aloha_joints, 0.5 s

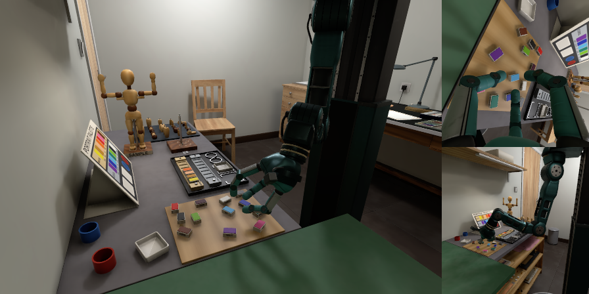R joints -31 5 113 -6 -85 113, 480 108 879, 49 -49 -72, -23 -87 44, 38, tips 0 -28 152, 23 13 153, -23 14 152. Torso joints 685. Base. Camera 795 501 1215, -50 -78 -37, -84 54 -1
[-0.533, 0.094, 1.970, -0.108, -1.483, 1.976, 0.26, 0.000, -0.028, 0.152, 0.023, 0.013, 0.153, -0.023, 0.014, 0.152, 0.685, 0.000, 0.000, 0.000]

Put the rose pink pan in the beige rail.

[-0.502, 0.190, 1.892, -0.037, -1.489, 2.567, 0.26, 0.000, -0.028, 0.152, 0.024, 0.013, 0.153, -0.023, 0.014, 0.153, 0.685, 0.000, 0.000, 0.000]
